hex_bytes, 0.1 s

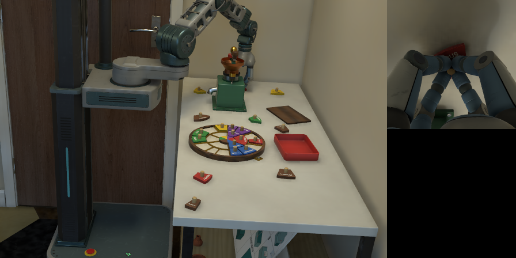R 263 755 2272, 0 100 0, 70 0 -71, 9, tips 0 -14 157, 13 0 158, 0 14 157, -14 0 158. Base. Camera 783, 2 40 92, 100 -6 0

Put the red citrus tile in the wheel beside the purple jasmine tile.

8048A37BF7FF7FF85DFFF8008117F37DF8007EB8007DF7EC81B8007EF800800800
